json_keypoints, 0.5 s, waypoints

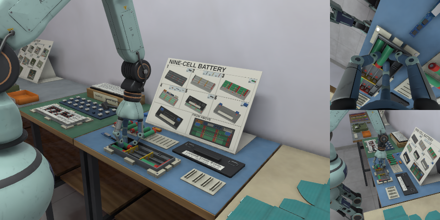R 333 -20 28, -22 0 -98, 98 5 -22, 19, tips 0 -18 148, 14 11 147, -12 11 146. Base. Camera -168 -658 442, 69 63 -34, 68 -73 2
{"arm": {"points": [358.9, -19.1, 145.4, 314.1, -20.6, 32.4, 352.0, -18.7, 24.0], "thumb": [0.0, -18.4, 147.6], "index": [13.7, 10.9, 146.5], "middle": [-12.3, 10.8, 146.3]}, "base": [0.0, 0.0, 0.000]}

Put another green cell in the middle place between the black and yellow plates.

{"arm": {"points": [356.3, -18.9, 144.5, 318.6, -20.2, 30.0, 342.3, -18.9, 24.8], "thumb": [0.0, -13.7, 145.4], "index": [12.6, 7.5, 144.5], "middle": [-11.3, 6.4, 144.3]}}
